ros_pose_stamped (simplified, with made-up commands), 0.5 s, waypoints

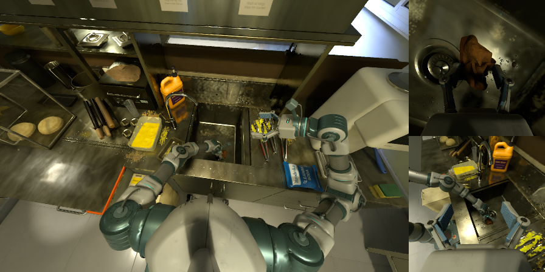R 412 -151 1232, 30 83 -47, 94 -34 -1, 96. L 536 -63 631, 13 -29 -95, -91 -42 0, 67. Base. Camera 73 5 1667, 51 7 -86, 13 -99 0
right_pose: {position: {x: 0.4123, y: -0.1514, z: 1.2317}, orientation: {x: -0.704, y: -0.489, z: -0.420, w: 0.297}}
right_gripper: {position: 0.0960}
left_pose: {position: {x: 0.5356, y: -0.0626, z: 0.6309}, orientation: {x: 0.832, y: -0.530, z: 0.136, w: 0.089}}
left_gripper: {position: 0.0668}
base: {forward: 0.0000, left: 0.0000, turn_left: 0.000}

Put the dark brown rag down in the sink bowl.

right_pose: {position: {x: 0.4124, y: -0.1513, z: 1.2317}, orientation: {x: -0.704, y: -0.489, z: -0.420, w: 0.297}}
left_pose: {position: {x: 0.5326, y: -0.0625, z: 0.6941}, orientation: {x: 0.831, y: -0.529, z: 0.145, w: 0.095}}
left_gripper: {position: 0.0847}
base: {forward: 0.0001, left: 0.0001, turn_left: 0.000}
